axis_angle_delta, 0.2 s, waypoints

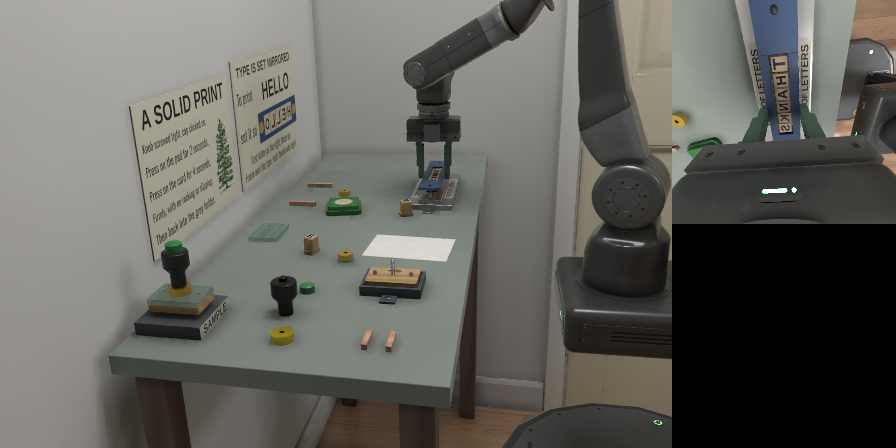R 427 -179 53, 0 0 -100, -100 1 0, 44. Base. Camera 289 1219 441, 24 -91 -33, -97 -23 -6

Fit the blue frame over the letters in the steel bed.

position: 0.1 0.0 -0.5; gripper: 3.9
base: 0.0 0.0 0.0
